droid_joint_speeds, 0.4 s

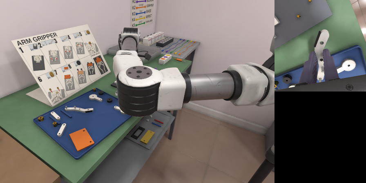R joints -46 87 87 104 92 94 48, 734 -56 73, 0 0 -100, -96 29 0, 13. Torso joints 632. Base. Camera 362 499 467, 43 -73 -53, -85 -53 4

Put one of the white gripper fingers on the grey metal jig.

[0.22, 0.01, 0.01, -0.03, 0.00, -0.02, 0.67, 1.00, 0.001, 0.000, 0.000, 0.000]
